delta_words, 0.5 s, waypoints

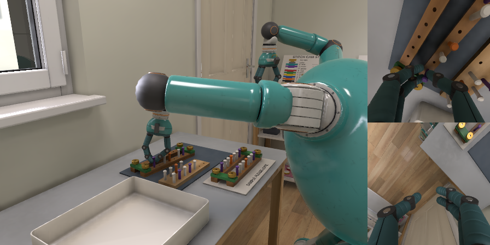R 363 193 1261, 1 100 0, -97 1 -23, 29, tips 0 -24 145, 12 23 147, -12 23 147. L -107 393 949, -14 99 -9, 97 12 -19, 2, tips 0 4 143, 12 -17 147, -12 -13 147. Base. Camera 445, -1 27 96, 100 2 0

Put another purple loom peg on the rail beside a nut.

R right 0 open 1t500501500i500500500m500500500 L down 3 open 8t500504500i500496500m500497500
